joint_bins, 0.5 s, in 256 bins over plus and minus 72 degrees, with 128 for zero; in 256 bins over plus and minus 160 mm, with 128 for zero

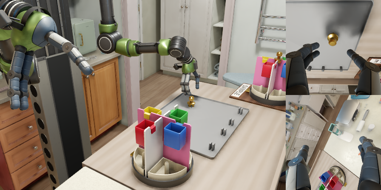R joints 30 18 120 43 -75 119, 631 -431 444, 65 -21 -73, -68 -59 -44, 126, tips 0 -75 146, 12 74 147, -12 74 147. L joints 17 -7 104 -35 -75 -101, 452 391 95, 21 0 -98, 2 100 0, 71, tips 0 45 145, 12 -43 147, -12 -44 147. Torso joints 826. Base. Camera 1049 -656 629, -60 68 -43, 76 65 -3

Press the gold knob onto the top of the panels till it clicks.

128 128 128 128 128 128 255 128 128 128 128 128 128 128 128 128 128 128 117 126 137 135 91 128 117 128 128 139 128 128 138 128 128 128 128 128
